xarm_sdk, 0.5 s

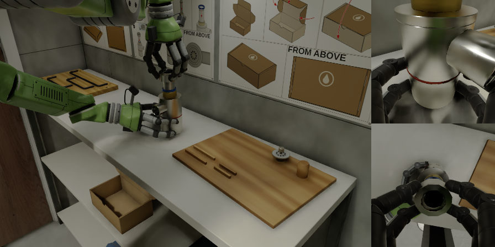R 583 -42 180, 8 0 -100, -9 -100 0, 31, tips 19 -23 146, 18 24 146, -18 24 146, -18 -23 146. L 585 -41 32, 61 -75 -27, -78 -63 0, 56, tips 18 37 146, 18 -35 146, -18 -36 146, -18 38 146. Base. Camera -93 -475 426, 78 44 -45, 48 -88 -3
right.set_servo_cartesian([583.4, -42.0, 180.4, -179.8, -4.6, -5.2])
right.set_gripper_position(210)
right.move_thumb(18.9, -23.1, 145.9)
right.move_index(18.4, 24.1, 146.3)
right.move_middle(-18.4, 23.6, 145.6)
right.move_ring(-18.4, -23.5, 145.7)
left.set_servo_cartesian([585.2, -40.9, 31.7, -179.1, -74.5, -51.8])
left.set_gripper_position(377)
left.move_thumb(18.4, 36.7, 146.3)
left.move_index(18.4, -35.2, 145.9)
left.move_middle(-18.4, -36.1, 146.0)
left.move_ring(-18.4, 38.3, 146.0)
base.move(0.0, 0.0, 0.0)

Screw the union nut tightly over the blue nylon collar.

right.set_servo_cartesian([585.9, -42.6, 179.0, -179.6, -3.8, -5.2])
right.set_gripper_position(110)
right.move_thumb(18.3, -7.6, 140.6)
right.move_index(19.4, -1.6, 136.5)
right.move_middle(-17.9, 0.4, 136.5)
right.move_ring(-17.4, -1.1, 137.6)
left.set_servo_cartesian([585.3, -40.8, 31.6, -179.1, -74.7, -51.8])
left.set_gripper_position(276)
left.move_thumb(18.5, 5.3, 137.0)
left.move_index(19.4, 12.0, 124.3)
left.move_middle(-17.4, 11.1, 125.4)
left.move_ring(-17.4, -8.7, 128.8)
base.move(0.1, -0.1, 0.0)
